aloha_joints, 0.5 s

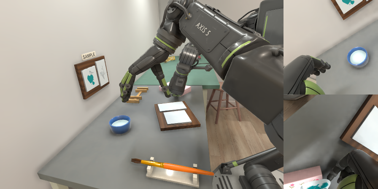R joints 66 36 -83 119 -132 109 166, 402 -210 37, 22 -83 -51, 21 55 -81, 8, tips 15 30 124, 15 63 125, 6 44 75, -10 40 66, -21 39 60. L joints 70 41 -55 116 50 -98 58, 498 162 173, 0 0 -100, -100 0 0, 96, tips 15 12 123, 21 -106 124, 4 -106 125, -13 -107 122, -28 -104 102. Torso joints 282. Base. Camera 433 568 341, 18 -91 -38, -98 -15 -11
[1.215, 0.724, -0.962, 2.024, 0.878, -1.715, 1.019, 1.00, 0.015, 0.012, 0.123, 0.021, -0.106, 0.124, 0.004, -0.106, 0.125, -0.013, -0.107, 0.122, -0.028, -0.104, 0.102, 1.157, 0.633, -1.441, 2.079, -2.300, 1.904, 2.890, 0.09, 0.015, 0.030, 0.124, 0.015, 0.063, 0.125, 0.006, 0.044, 0.075, -0.010, 0.040, 0.066, -0.021, 0.039, 0.060, 0.282, 0.000, 0.000, 0.000]

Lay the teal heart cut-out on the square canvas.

[1.215, 0.723, -0.962, 2.023, 0.878, -1.715, 1.019, 1.00, 0.015, 0.012, 0.123, 0.021, -0.106, 0.124, 0.004, -0.106, 0.125, -0.013, -0.107, 0.122, -0.028, -0.104, 0.102, 1.156, 0.635, -1.442, 2.076, -2.302, 1.900, 2.887, 0.02, 0.015, 0.034, 0.124, 0.015, 0.059, 0.125, 0.006, 0.043, 0.074, -0.011, 0.040, 0.066, -0.021, 0.038, 0.060, 0.282, 0.000, 0.000, 0.000]
